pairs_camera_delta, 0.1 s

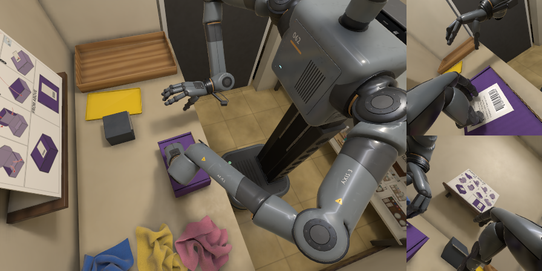R -110 -128 846, -75 52 42, -56 -16 -81, 96, tips 17 -12 122, 29 105 124, 6 105 125, -18 105 121. L -93 94 808, -5 45 89, 40 82 -39, 34, tips 16 -21 124, 26 -72 125, 6 -72 125, -15 -73 121. Base. Camera 857, 4 -49 -87

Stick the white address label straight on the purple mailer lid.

R: position x=-5 y=-7 z=+2 rotation rx=+0.0 ry=+0.0 rz=+0.1 thumb thumb_x=+0 thumb_y=-1 thumb_z=-1 index index_x=+0 index_y=+1 index_z=+0 middle middle_x=+0 middle_y=+1 middle_z=+0 ring ring_x=+0 ring_y=+2 ring_z=+0 | L: position x=+17 y=-8 z=-1 rotation rx=+0.2 ry=+0.0 rz=+0.0 thumb thumb_x=+0 thumb_y=+0 thumb_z=+0 index index_x=+0 index_y=+0 index_z=-1 ring ring_x=+0 ring_y=+0 ring_z=+0 | base forward=+0 left=+0 turn_left=+0.0
